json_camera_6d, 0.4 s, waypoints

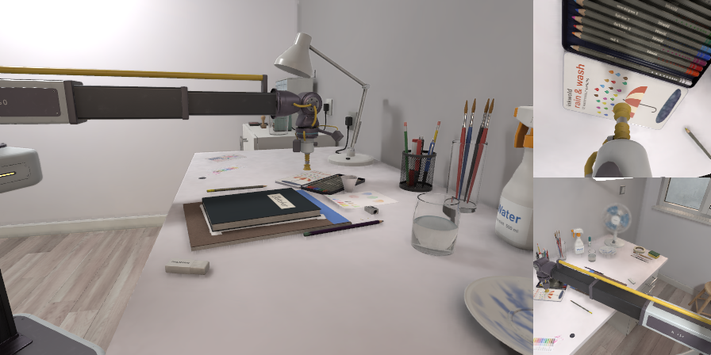R 123 -24 947, 2 97 26, -27 25 -93, 40. Camera 252, -2 -97 -26
{"arm": {"position": [0.123, -0.024, 0.947], "rotation": [0.961, 0.048, -0.272, -0.275, 0.255, -0.927], "gripper": 0.040}}

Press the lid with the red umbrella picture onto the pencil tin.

{"arm": {"position": [0.123, 0.000, 0.952], "rotation": [0.961, 0.047, -0.272, -0.275, 0.255, -0.927], "gripper": 0.000}}
